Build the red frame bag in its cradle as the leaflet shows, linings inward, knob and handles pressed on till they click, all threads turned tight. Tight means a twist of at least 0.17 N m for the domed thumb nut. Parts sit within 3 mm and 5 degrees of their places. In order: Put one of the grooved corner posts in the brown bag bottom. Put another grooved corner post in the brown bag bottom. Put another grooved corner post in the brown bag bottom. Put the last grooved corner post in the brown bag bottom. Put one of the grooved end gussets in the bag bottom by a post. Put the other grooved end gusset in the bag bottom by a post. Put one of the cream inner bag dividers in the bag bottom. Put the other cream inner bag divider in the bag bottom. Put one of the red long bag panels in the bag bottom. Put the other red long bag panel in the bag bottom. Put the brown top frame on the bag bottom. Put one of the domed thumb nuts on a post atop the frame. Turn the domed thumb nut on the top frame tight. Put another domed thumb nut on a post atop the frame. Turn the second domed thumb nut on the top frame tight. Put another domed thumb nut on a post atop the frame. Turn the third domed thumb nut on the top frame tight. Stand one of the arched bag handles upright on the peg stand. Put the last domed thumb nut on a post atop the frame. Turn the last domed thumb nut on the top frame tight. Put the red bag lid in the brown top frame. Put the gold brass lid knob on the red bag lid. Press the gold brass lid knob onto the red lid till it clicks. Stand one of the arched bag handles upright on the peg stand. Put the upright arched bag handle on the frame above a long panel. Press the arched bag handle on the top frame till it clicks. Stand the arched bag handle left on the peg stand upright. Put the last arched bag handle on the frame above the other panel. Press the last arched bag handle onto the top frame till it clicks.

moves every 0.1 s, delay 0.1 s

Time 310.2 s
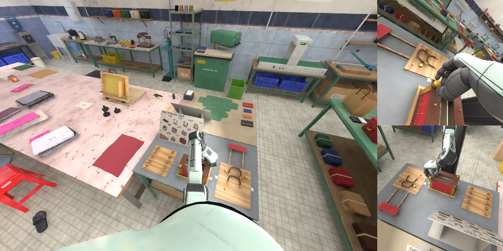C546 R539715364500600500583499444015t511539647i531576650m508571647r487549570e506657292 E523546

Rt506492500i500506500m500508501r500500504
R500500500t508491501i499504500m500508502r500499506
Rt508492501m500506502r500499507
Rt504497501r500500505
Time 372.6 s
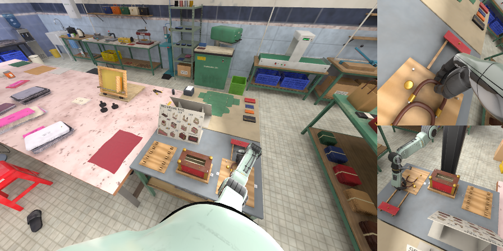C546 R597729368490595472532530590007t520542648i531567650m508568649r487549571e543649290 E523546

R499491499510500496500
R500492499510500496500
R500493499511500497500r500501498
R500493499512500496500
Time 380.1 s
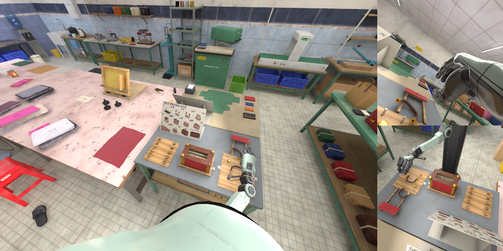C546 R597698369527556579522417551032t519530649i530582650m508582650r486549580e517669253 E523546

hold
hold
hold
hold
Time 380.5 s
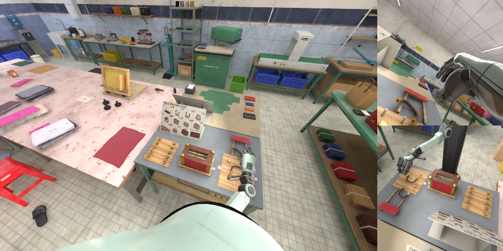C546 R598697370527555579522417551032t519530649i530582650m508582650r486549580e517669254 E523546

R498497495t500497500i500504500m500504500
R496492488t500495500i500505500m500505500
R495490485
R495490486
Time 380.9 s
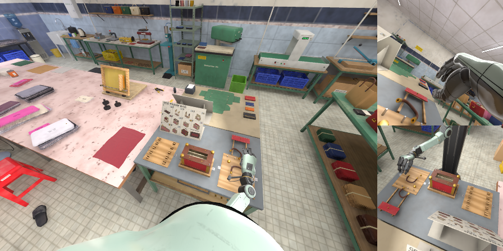C546 R597695367527555579522417551040t519527649i530586650m508586650r486549580e514669251 E523546

R495490488
R496492489499501500500
R496498495497505501500
R495503501495509503500
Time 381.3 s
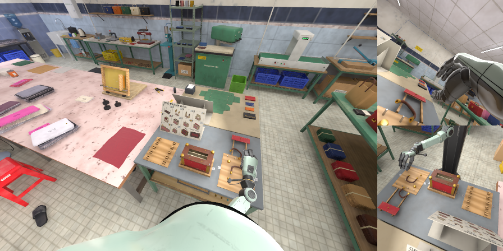C546 R595692361528557577523418552042t519525649i530587650m508587650r486549580e509670246 E523546

R496503504496508502500
R497502503497504501500
R499501501498503501500
R499501501499503501500
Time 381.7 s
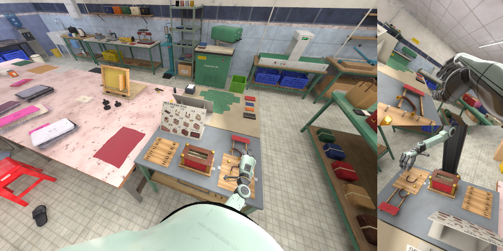C546 R593693362534562571531422554042t519525649i530587650m508587650r486549580e507670245 E523546

R499501501499503501500
R499501501498502501500
R498502501498502501500
R499502501498503500500
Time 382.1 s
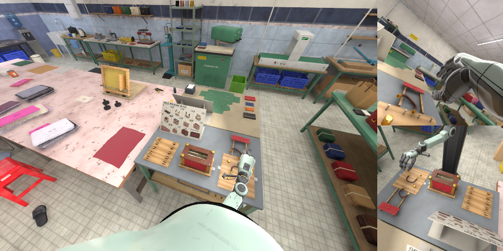C546 R593694363535564568534423554042t519525649i530587650m508587650r486549580e506670245 E523546

R499501501499503500500
R499502501499503501500
R498502501498503502500
R499501502498502501500
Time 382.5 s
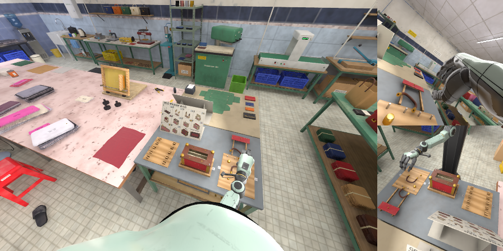C546 R593695363538566565538425554042t519525649i530587650m508587650r486549580e505670244 E523546

R499500502499502500500
R499501501498503501500
R498502501498503501500
R498502501498503501500
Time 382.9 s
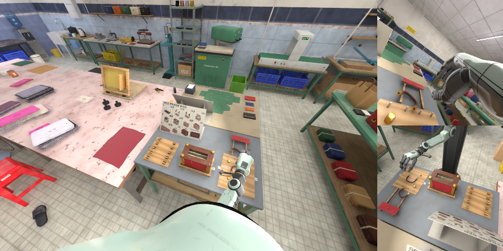C546 R592695363539568562541427555042t519525649i530587650m508587650r486549580e505670244 E523546

R499501501499503501500
R499501502499502501500
R498502502498502501500
R499502502498503502500
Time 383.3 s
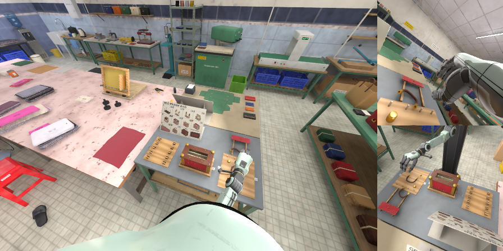C546 R592696364540570559544429555042t519525649i530587650m508587650r486549580e505670244 E523546

R500501501498504502500
R499500501498504501500
R498501502499503501500
R499502502499503501500
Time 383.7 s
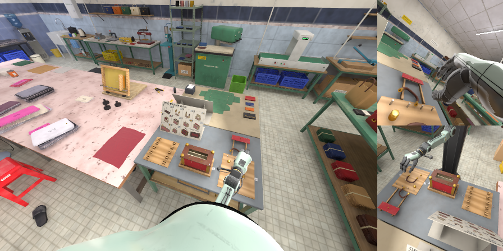C546 R591697365542573555549431554042t519525649i530587650m508587650r486549580e505670245 E523546

R499501501498503501500
R499500501498503501500
R499501502499503501500
R499502502499503502500
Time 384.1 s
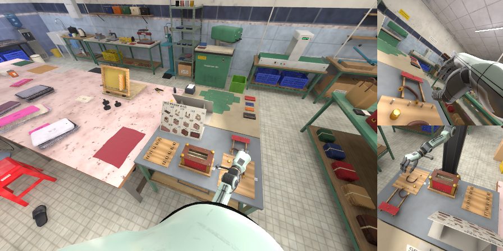C546 R591697365543574551552433553042t519525649i530587650m508587650r486549580e506670246 E523546

R499502502498503502500
R500501501498503501500
R499501501498503501500
R498501502498503501500
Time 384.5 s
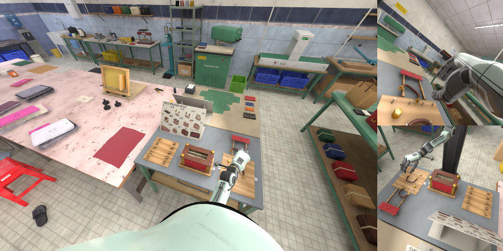C546 R591698365544577547556436552042t519525649i530587650m508587650r486549580e506670247 E523546

R499501502498503501500
R498504503497506503500
R496507506495512506500
R495509509493517509500
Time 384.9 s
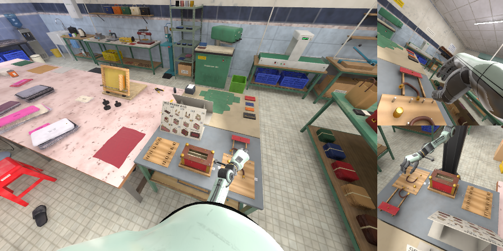C546 R590700367544580540563440550042t519525649i530587650m508587650r486549580e508670251 E523546

R495509510492519511500
R494511511492520512500
R494512511493522513500
R494512511493524515500
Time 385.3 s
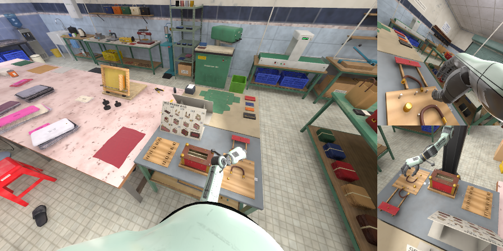C546 R587705370538590519584457533042t519525649i530587650m508587650r486549580e512667267 E523546

R493513512494524517500
R494514512496524517500
R495515511497524517500
R495518510498524517500
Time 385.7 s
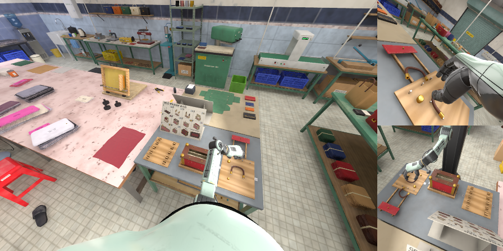C546 R584712374519598503598481500042t519525649i530587650m508587650r486549580e518658289 E523546

R496522507500520515500
R498525504500513510500
R499524502500506505500
R499518501501502502500
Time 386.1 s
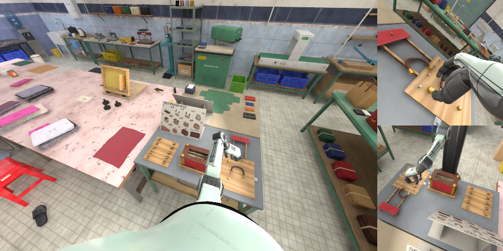C546 R581722377501600499597499474042t519525649i530587650m508587650r486549580e523649301 E523546

R499511500
hold
R500501500
hold
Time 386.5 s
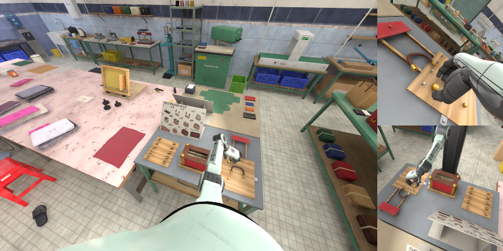C546 R581726377500600500596500474042t519525649i530587650m508587650r486549580e524649301 E523546

hold
hold
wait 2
R500506498499500500500t500504500i500498500m500497500
R499512497t500508500i500495500m500494500
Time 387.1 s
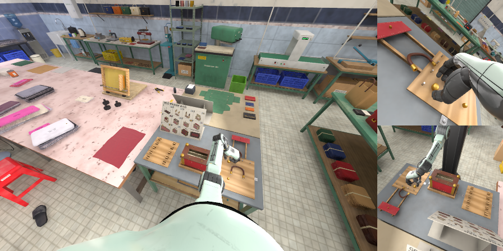C546 R581727377500600500596500474041t519526649i530586650m508586650r486549580e524649302 E523546

R499513498t500511500i500492500m500491500
R500510500t500511500i500490500m500489500
R500505500t500504500i500489500m500495500
Rt500503500i500496500m500495500
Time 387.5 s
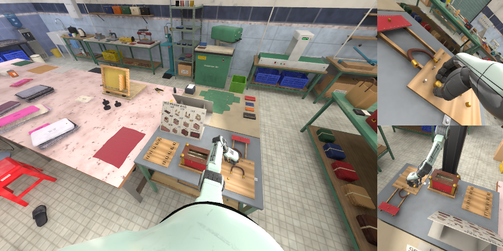C546 R581732376500600499596500474020t519537649i530576650m508575650r486549580e524648303 E523546

Rt500499500i500501500m500499500
Rt501506498i500501499m500497499r500500499
Rt501507498i500499500r500500496
Ri500497499
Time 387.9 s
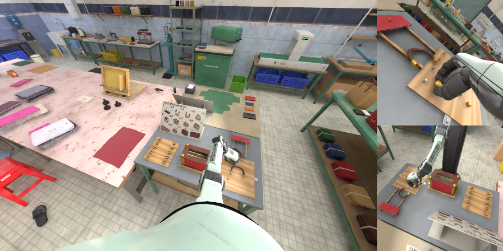C546 R581732376500600499596500474018t520538648i531576650m508574650r486549578e524648303 E523546

R500499500t500507498i499496499m500496498r500500496
R500493500t500508498i499495499m500495498r500500497
R500486500500499500500t500509498r500500497
R497480499500495500500r500501497
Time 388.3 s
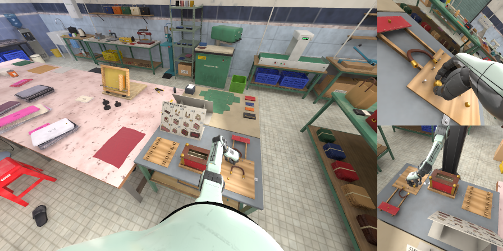C546 R581728376500600500597500474017t520539648i530575650m508574649r486549574e523649301 E523546

R494477497500490500500t500510497r500501497
R492477495500485500500r500501497
R489479494500480500500t501511497i499494498m500494498r500501497
R486482493500477500500t501513497i499493498m500493498r500501497
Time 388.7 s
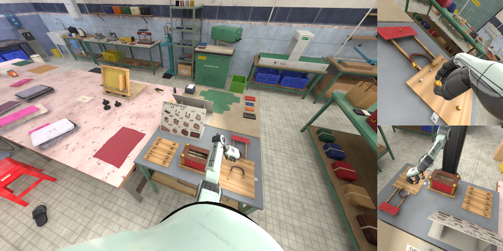C546 R577719374500600500600500496016t520539648i530575650m508574649r486550570e519657290 E523546

R484483492500474500500
R483483491500471500500t501513496r500501498
R483484490500469500500
R483485490500468500500
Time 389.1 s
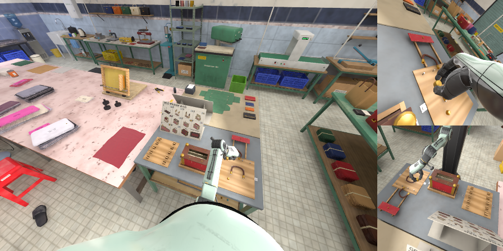C546 R570711371500600499592500538016t520539648i531575650m508573650r486551567e515664275 E523546

R483485491500468500500
R483484491500469500500
R483484491500469501500
R482485491500469501500
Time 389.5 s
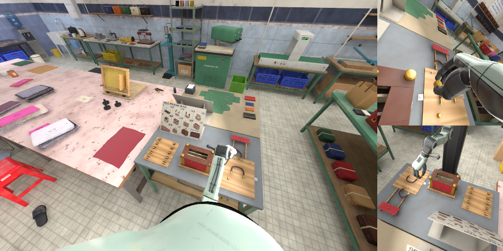C546 R562704367501600499564500577016t520539648i531575650m508573650r486551567e513667264 E523546

R482485491500469501500
R483485491500469501500
R483484491500469501500
R483484491500469501500
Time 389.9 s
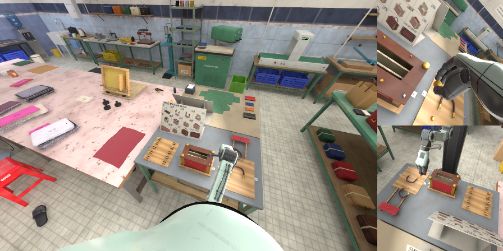C546 R554697362502600500522499598016t520539648i531575650m508573650r486551567e513668260 E523546

R483484492500469501500
R482484492500469501500
R483485491499469501500
R483485491499468501500
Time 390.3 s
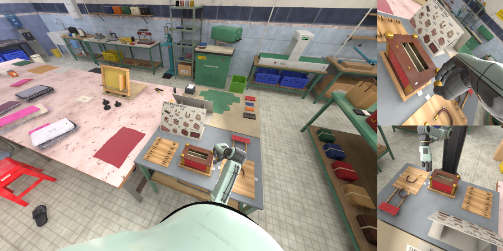C546 R546690359502600501475499597016t520539648i531575650m508573650r486551567e516667263 E523546

R483484491499468501500
R483485491499469501500
R483489492499470501500
R484494493498472501500
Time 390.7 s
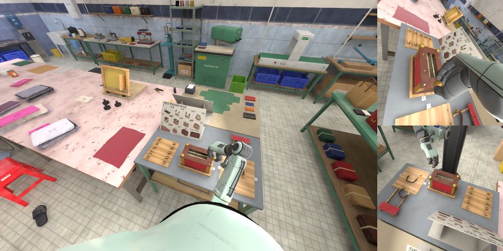C546 R539684355502600502433500574016t520539648i531575650m508573650r486551567e521665270 E523546

R489506495498480501500
R494517497499489501500
R497519498499495501500
R499514499t500510497i499495498m499494497
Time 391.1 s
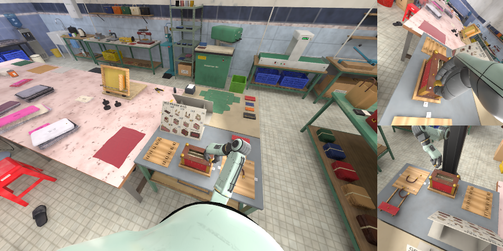C546 R535689353501600501419500559016t520539648i531575650m508573650r486551567e521664271 E523546

R500508500t500508498m499495498
Ri500496499
Rm500496499
hold
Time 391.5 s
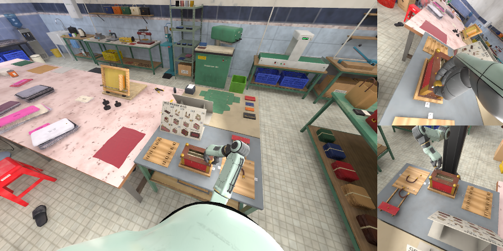C546 R535691353501600500419500559016t520538648i531575650m508573650r486551567e521665271 E523546

hold
hold
hold
R500505499500500501500
R500510499
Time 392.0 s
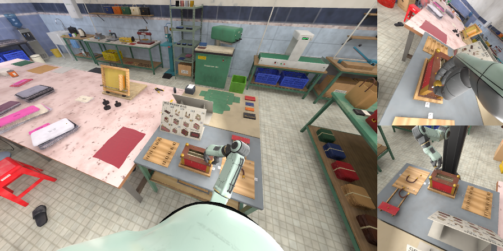C546 R535691353500600500419500559016t520539648i531575650m508573650r486551567e521665270 E523546

R500511499
R500510500
R500509500
R500507500
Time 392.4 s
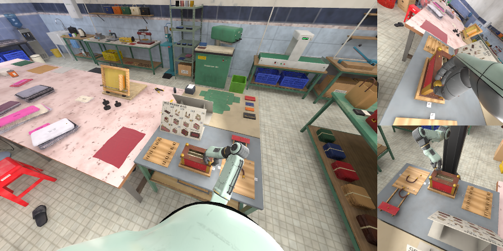C546 R535696353500600500419499559016t520539648i531575650m508573650r486551567e520665269 E523546

R500504500
hold
Rt500510497i499495498m500495497
Rt500511497m500494497
R500501500500503500500t501513496i499494498m500493497
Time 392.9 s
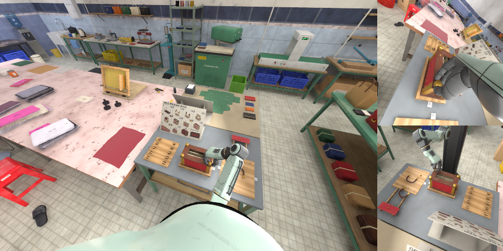C546 R535697353500600501419499559016t520539648i531574649m508573649r486551567e520665269 E523546

R500501500500519500500
R500501500500536500500
R500500499500541500500
R499500500500541499500
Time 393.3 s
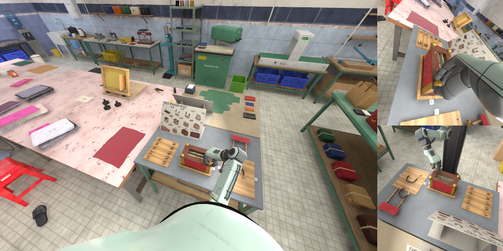C546 R535697353499600500445500584015t520539648i531574649m508573649r486551567e513668259 E523546

R499501500500539499500
R500500500501536500500
R500500500501533500500
R500501500501532499500
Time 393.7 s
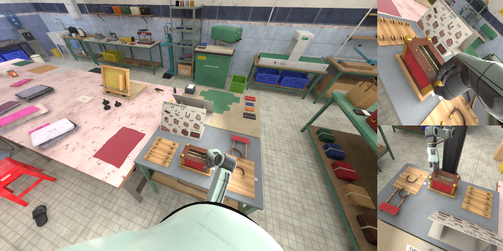C546 R535697353499600500499500600016t520539648i531574649m508573649r486551567e506670249 E523546

R500501501500532499500
R500500501500532499500
R500500501500532499500
R500500501500532500500
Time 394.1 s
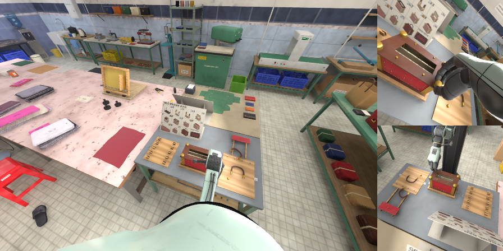C546 R535697353500600500547500588016t520539648i531574649m508573649r486551567e504670246 E523546

R500500501500532500500
R501501501500533500500
R501501501500535500500
R500500501499537500500
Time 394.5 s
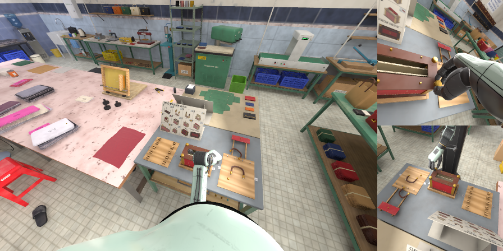C546 R535697353500600501584500555016t520539648i531574649m508573649r486551567e504670253 E523546

R501500501499540500500
R501501501499543500500
R500500501499534500500
R501500501499516500500
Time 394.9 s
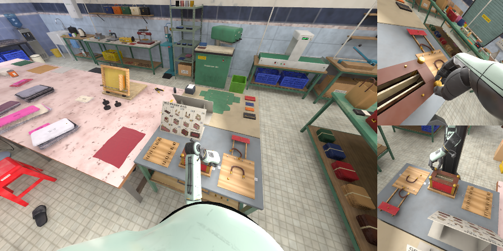C546 R535697353501600501600499497016t519538648i531573649m508573649r486551567e504667268 E523546

R501500500499504500500
hold
hold
R501499500499499501500t501507498i499498499m500497499
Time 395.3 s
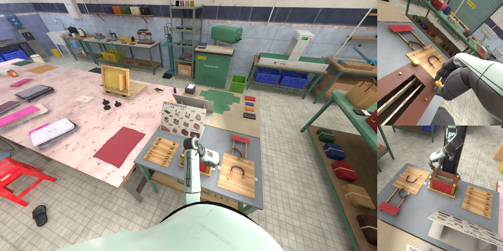C546 R535697353501600501599499489016t519538648i531573649m508573649r486551567e503667270 E523546

R501499500499497501500t499500500i500499500m500499500
R501499500499495501500t500499500i500501500m500501500
R501499500500491500500
R500500500500478500500t500500499i500501500m500502500
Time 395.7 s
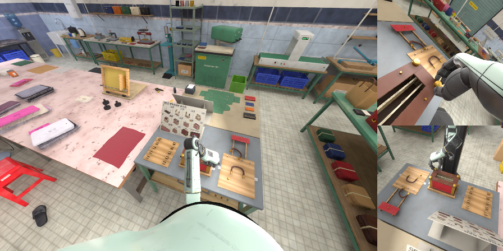C546 R535697353500600500600500494019t519536649i531574649m508574650r486551567e503667268 E523546

R500500499500464500500t500500499i500502500
R500500498500459500500t500497500i500504500m500505500
R501500498500460500500t499496500
R500500499501462501500i500502500m500503500
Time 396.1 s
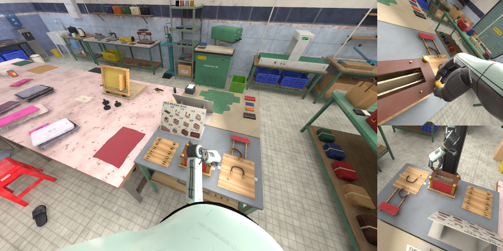C546 R535697353501600499589500545024t519534648i531577649m508577650r486551567e504670254 E523546

R500500500501465501500t500499500i500502500m500502500r500498505
R500500500501468500500m500502500r500499506
R500500500501469500500i500502501r500500508
R500501499501468501500t501500501r500499507
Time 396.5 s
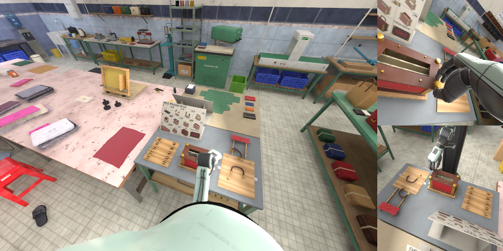C546 R535697353501600500555500584028t519532648i531579649m508580650r486550572e504670246 E523546

R500500500500468501500r500499506
R501500500500469500500r500498504
R501500500500469500500
R500500500500467501500
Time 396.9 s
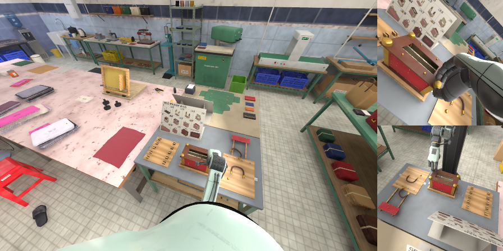C546 R535697353501600500509500600030t519532649i531580650m508581650r486549579e506670249 E523546

R500500500500466501500
R501500500500465501500
R501500500500462501500
R500500501499458501500
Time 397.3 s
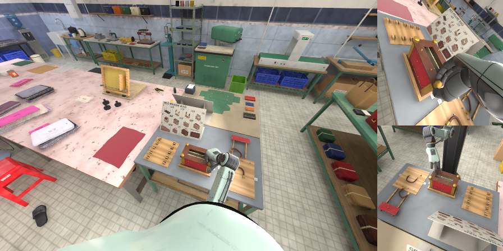C546 R535697353501600501457500590029t519532649i531580650m508581650r486548579e513668259 E523546

R500500501499455501500
R501499501499457501500
R501499500499475501500
R500499500499492500500
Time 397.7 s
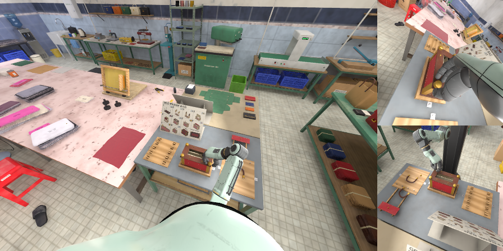C546 R536697353500600501412499548029t519532649i531580650m508581650r486548579e522664272 E523546

hold
hold
R500500500500501500500t500503500i500497500m500498500
R500501500t500506500i500494500m500495500
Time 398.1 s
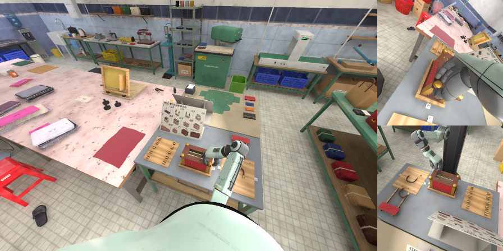C546 R536697353500600500411500546029t519532649i531580650m508581650r486548579e522664273 E523546

R500501500500502500500
R500500500500503500500t500506500i500494500m500495500
R500500499500504500500i499499500m500495500
R500500499500508500500t500504499i499497499m500499500
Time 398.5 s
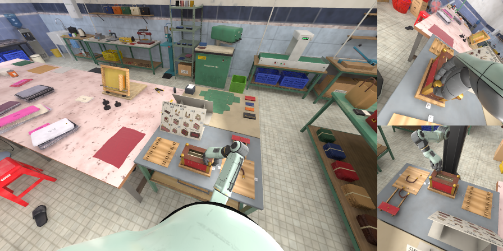C546 R536697353500600500413500549019t519537649i531575651m508575650r486548579e522664272 E523546

R500500500500522500500t501508497i499496498m500498498r500501497
R500501500500537500500t502509497i499495498r500500496
R499500499500543500500t502510497i499495498m500497498
R499499499501542500500t502511497i499494499m500496499r500500497
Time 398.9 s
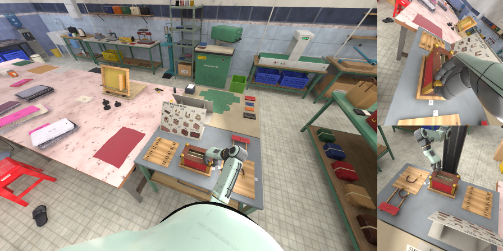C546 R535697353500600500440500580017t519539648i531574650m508575649r486549576e514668260 E523546

R499499500501539500500t502512496i499493498r500500497
R499499501501536499500r500500497
R499499501500534499500t503513496i499492497m499495498r500501497
R500499500500533499500i499493498r500501497
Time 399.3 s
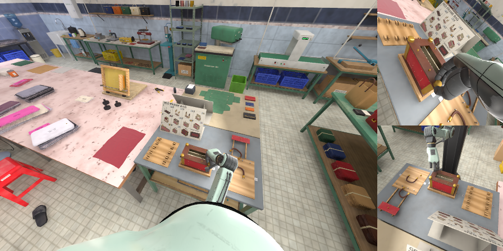C546 R535697353500600500494500600016t518539648i531573650m508574649r486549573e507670249 E523546

R500499501501532499500
R500499501501531499500i498493498r500501497
R500499501500531500500
R500499501500532500500
